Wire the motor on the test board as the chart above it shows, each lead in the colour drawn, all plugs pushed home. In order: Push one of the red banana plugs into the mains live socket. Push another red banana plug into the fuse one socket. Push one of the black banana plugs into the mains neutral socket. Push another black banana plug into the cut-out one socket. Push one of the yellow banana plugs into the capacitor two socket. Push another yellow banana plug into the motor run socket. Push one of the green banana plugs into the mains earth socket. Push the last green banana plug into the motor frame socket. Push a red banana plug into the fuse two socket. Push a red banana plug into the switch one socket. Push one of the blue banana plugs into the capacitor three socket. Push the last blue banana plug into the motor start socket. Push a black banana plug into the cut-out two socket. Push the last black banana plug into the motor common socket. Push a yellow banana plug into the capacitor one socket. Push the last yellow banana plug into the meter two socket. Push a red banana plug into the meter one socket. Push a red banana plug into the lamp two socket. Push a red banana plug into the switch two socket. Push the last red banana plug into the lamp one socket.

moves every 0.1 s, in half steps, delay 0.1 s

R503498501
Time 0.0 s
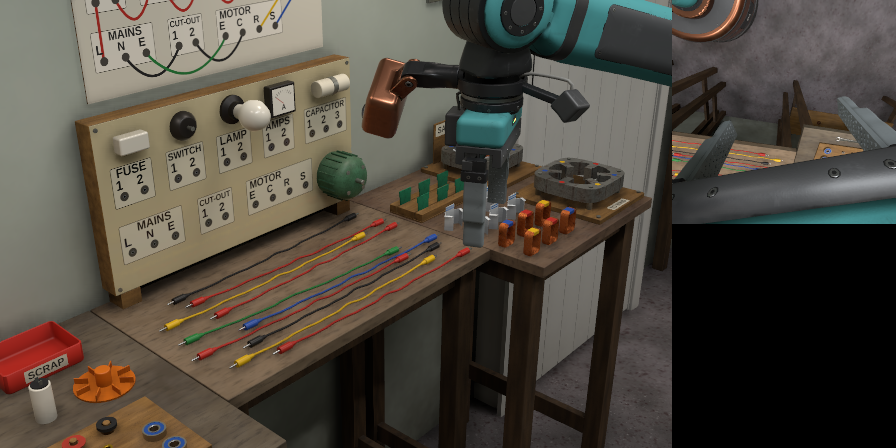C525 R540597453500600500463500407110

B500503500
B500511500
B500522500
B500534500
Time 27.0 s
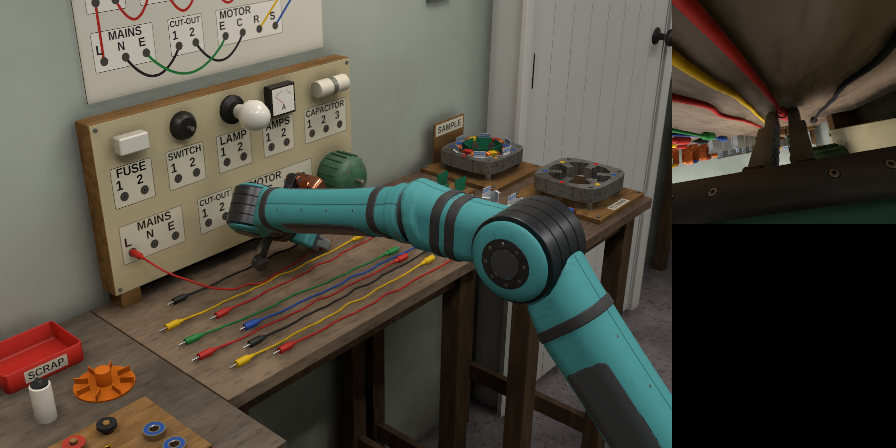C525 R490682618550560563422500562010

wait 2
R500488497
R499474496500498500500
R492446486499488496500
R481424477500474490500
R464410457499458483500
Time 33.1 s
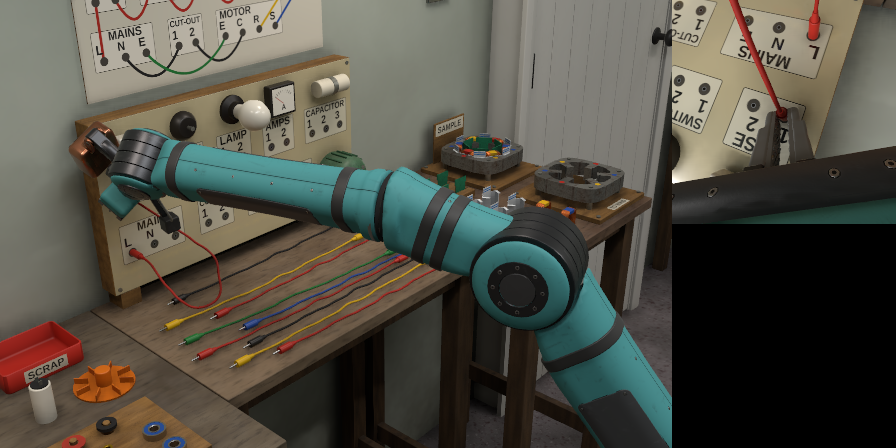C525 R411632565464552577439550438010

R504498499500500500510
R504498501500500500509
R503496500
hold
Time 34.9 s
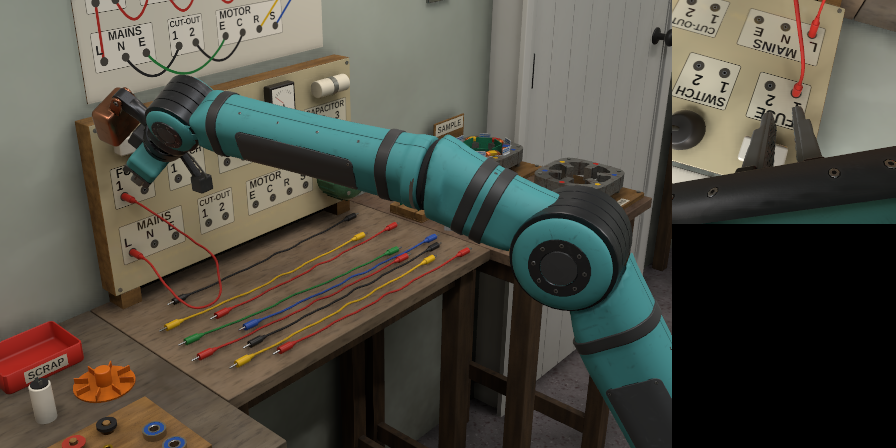C525 R420619560452563561455541421019

R556528529469452501506
R558554534470452502500
R558576535470452504500
R554596534470452506500
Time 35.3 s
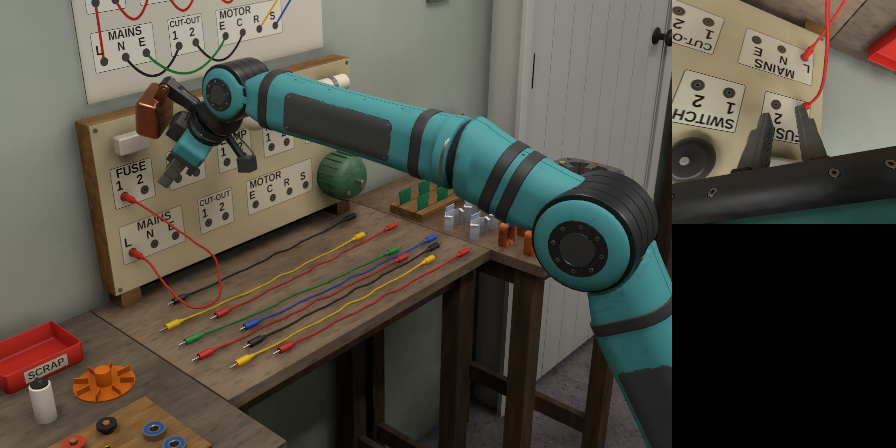C525 R429625565439572533479526406025

R549606532472452505500
R537616526475452507500
R525620521476452509500
R510624510478450513500
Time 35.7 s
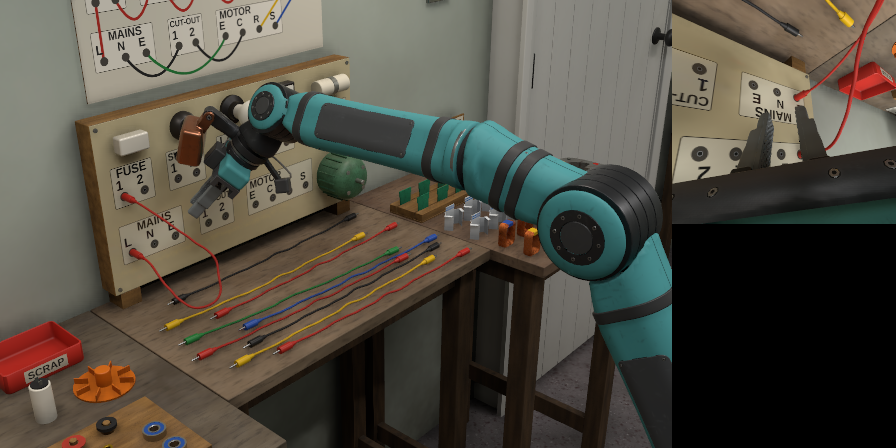C525 R437646572430572499509508401025

R496620504480452518500
R485608495485458518500
R480590491488466518500
R483560488492476512500
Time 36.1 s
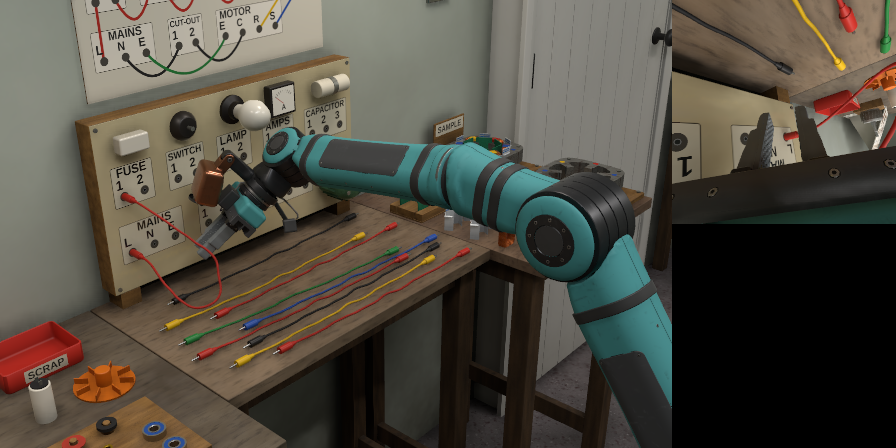C525 R436664572427564477532501405025

R490534492495486509500
R496512494
hold
R501498498500498500500
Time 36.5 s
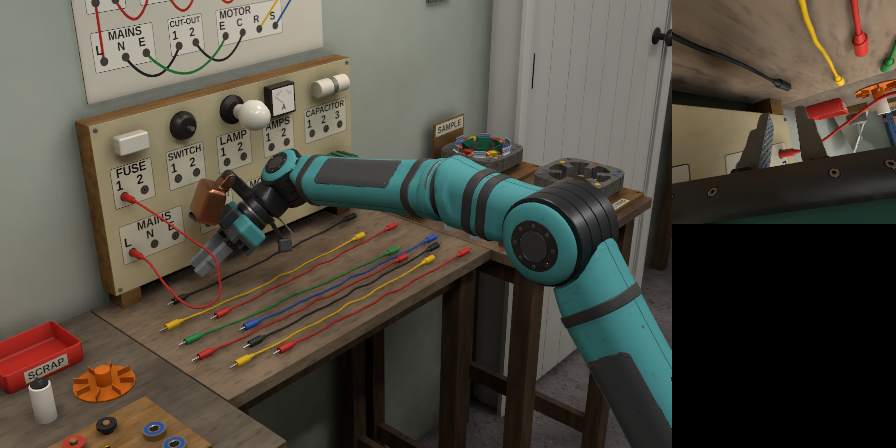C525 R434670571426560469539500408025

R501498498
hold
R499498497
R492502492
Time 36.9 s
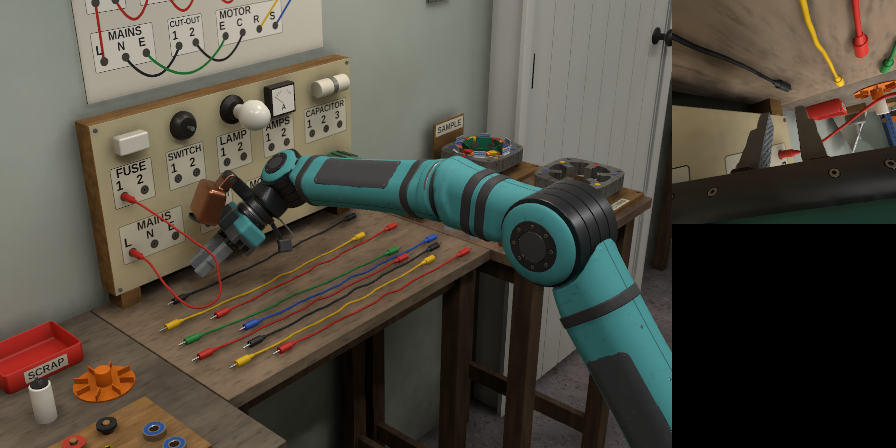C525 R434670571427560468540500408025

R481512489
R465526480
R455538478
R463546479
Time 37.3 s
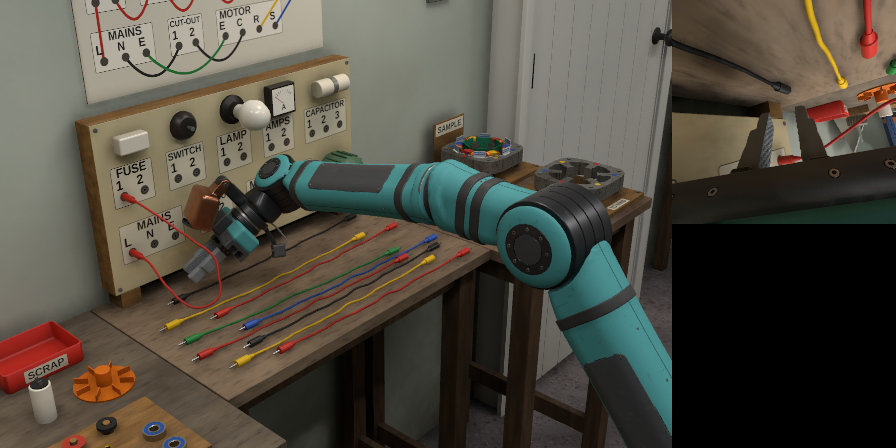C525 R430673570427560468540500408025

R475544487
R491532492
R497518497
R501508498
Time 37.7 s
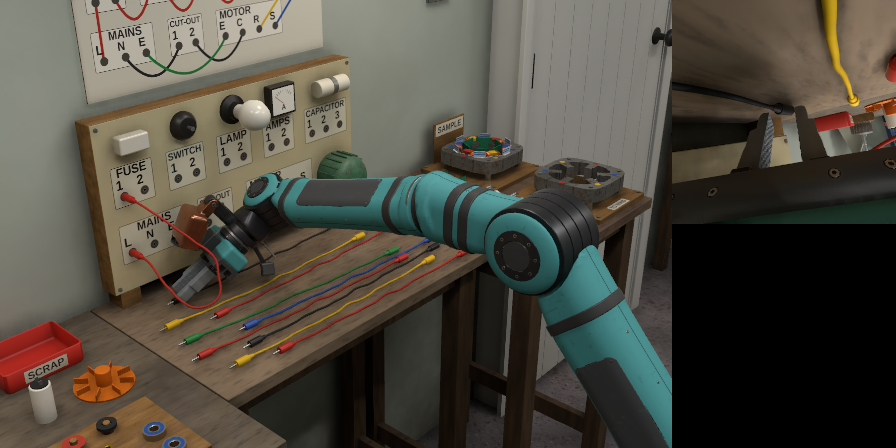C525 R426681568427560468540500408025

hold
hold
hold
R502496496501500498475
hold
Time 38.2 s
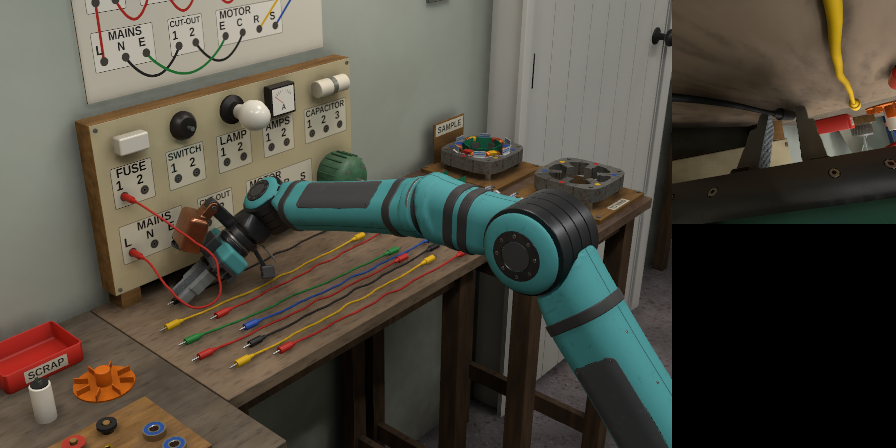C525 R426682568427560468540500408025

hold
R501496498
hold
hold
R501488498500502500500
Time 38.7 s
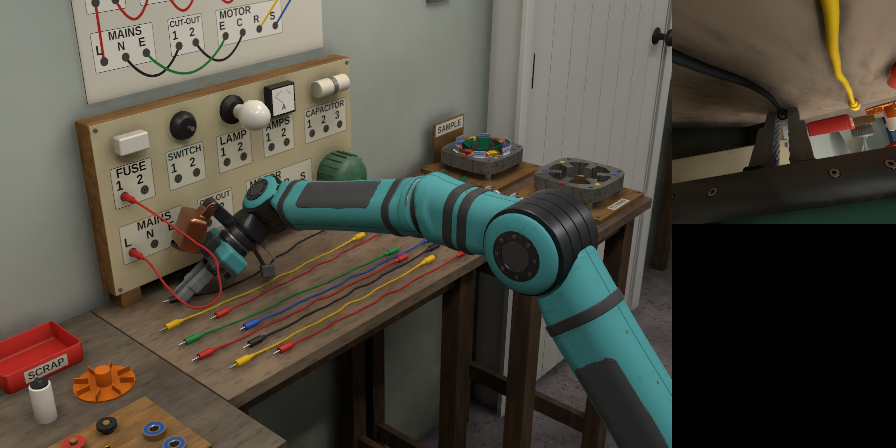C525 R426682568427561468540500408010

R503478499497506501500
R508466501492520499500
R516462504484534496500
R521466506479550494500
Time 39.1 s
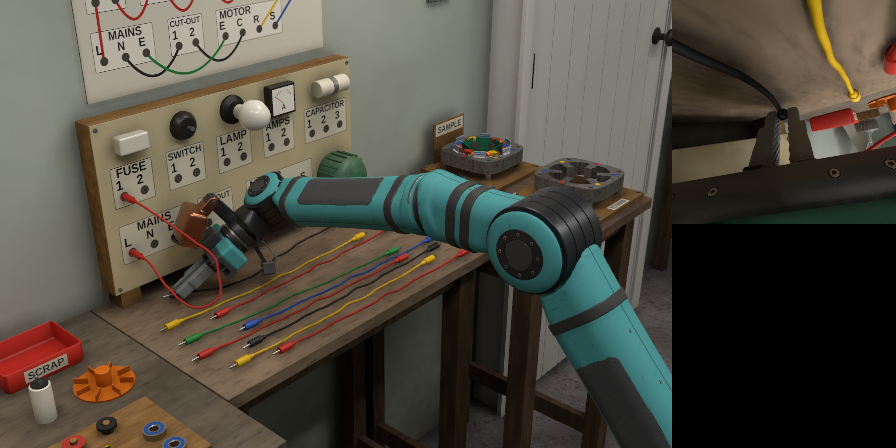C525 R427679568425560471534497406010

R527474509475560494500
R530468512472566495500
R535452511472568496500
R532430508474566499500
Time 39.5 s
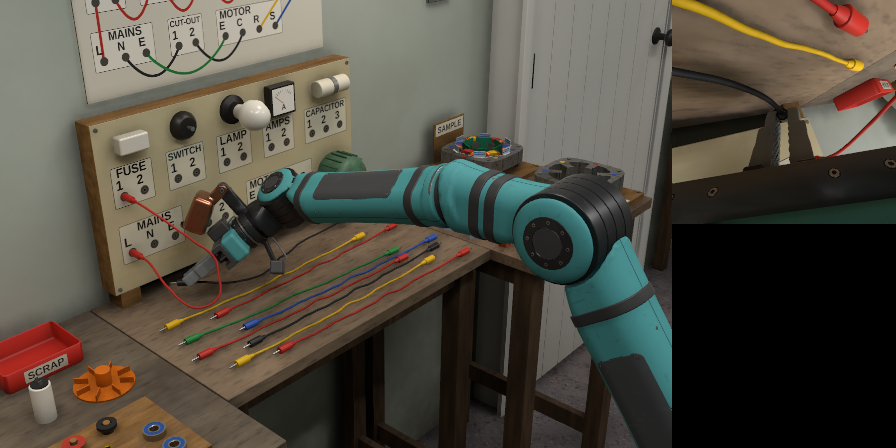C525 R431674570420559488500481402010

R524418499474566501500
R508426487475566506500
R494442475476566510500
R477462472478564514500
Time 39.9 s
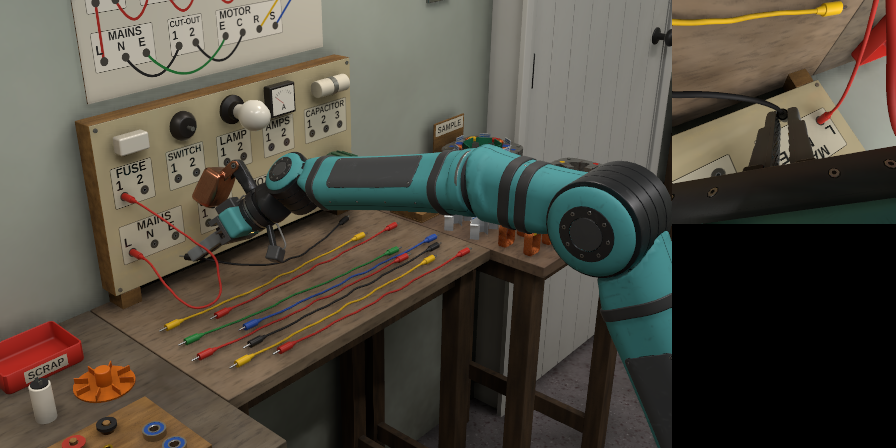C525 R434662570420559510464466413010

R467476476482560517500
R455486491484548516500
R452492502489536513500
R462494513494520508500
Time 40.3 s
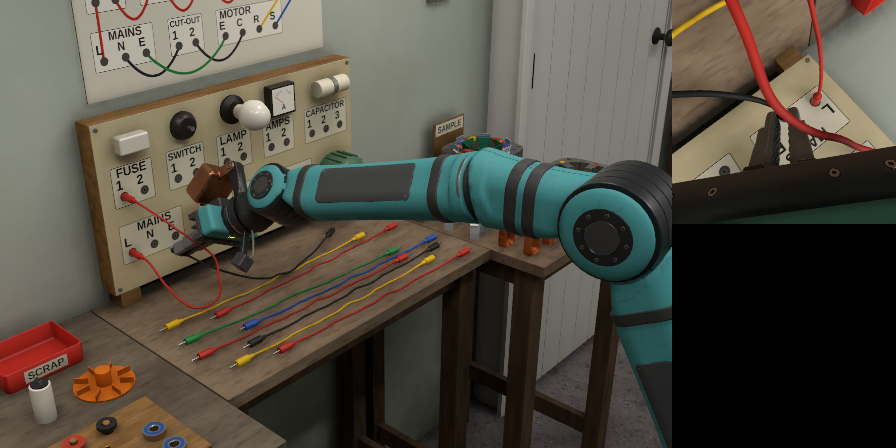C525 R428658567421554530442453434010

R475496512498510504500
R490496507
hold
hold
